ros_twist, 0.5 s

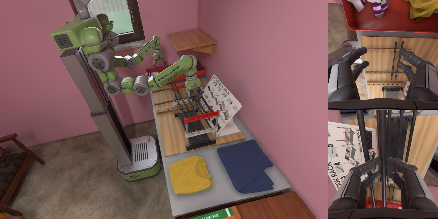R 583 -302 318, 18 -2 -98, -98 -3 -18, 6, tips 19 -10 146, 18 11 146, -18 11 146, -18 -11 146. L 442 371 251, 2 0 -100, 100 1 2, 74, tips 18 45 147, 18 -45 147, -18 -45 146, -18 45 146. Base. Camera 323 -1078 952, 4 75 -66, 98 -17 -13

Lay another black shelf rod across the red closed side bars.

right_twist: {linear: {x: -0.002, y: 0.001, z: -0.010}, angular: {x: 0.03, y: 0.00, z: 0.00}}
right_gripper: {position: 0.000}
right_thumb: {thumb_x: 0.000, thumb_y: 0.000, thumb_z: 0.000}
right_index: {index_x: 0.000, index_y: 0.000, index_z: 0.000}
right_middle: {middle_x: 0.000, middle_y: 0.000, middle_z: 0.000}
right_ring: {ring_x: 0.000, ring_y: 0.000, ring_z: 0.000}
left_twist: {linear: {x: 0.000, y: 0.000, z: 0.000}, angular: {x: 0.00, y: 0.00, z: 0.00}}
left_gripper: {position: 0.074}
left_thumb: {thumb_x: 0.000, thumb_y: 0.000, thumb_z: 0.000}
left_index: {index_x: 0.000, index_y: 0.000, index_z: 0.000}
left_middle: {middle_x: 0.000, middle_y: 0.000, middle_z: 0.000}
left_ring: {ring_x: 0.000, ring_y: 0.000, ring_z: 0.000}
cmd_vel: {linear: {x: 0.000, y: 0.000}, angular: {z: 0.000}}
